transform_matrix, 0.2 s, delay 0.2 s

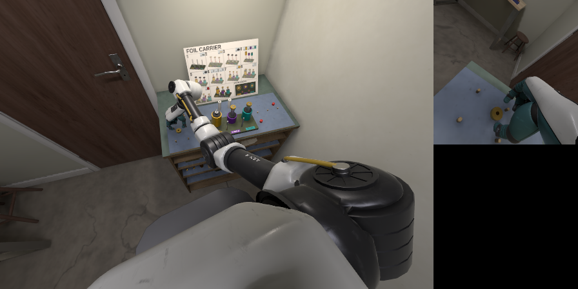R 579 -53 52, -1 0 -100, 18 98 0, 26, tips 15 18 124, 15 75 126, 6 44 74, -10 40 66, -21 39 60. Base. Camera 60 -31 672, 47 -22 -86, -42 -91 0
matrix: -0.983 0.181 -0.006 0.579 0.181 0.983 0.000 -0.053 0.006 -0.001 -1.000 0.052; gripper: 0.026; thumb: 0.015 0.018 0.124; index: 0.015 0.075 0.126; middle: 0.006 0.044 0.074; ring: -0.010 0.040 0.066; little: -0.021 0.039 0.060
base: 0.000 0.000 0.000

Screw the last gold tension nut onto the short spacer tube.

matrix: -0.984 0.179 -0.002 0.579 0.179 0.984 0.000 -0.054 0.002 0.000 -1.000 0.050; middle: 0.007 0.043 0.074; ring: -0.010 0.040 0.065
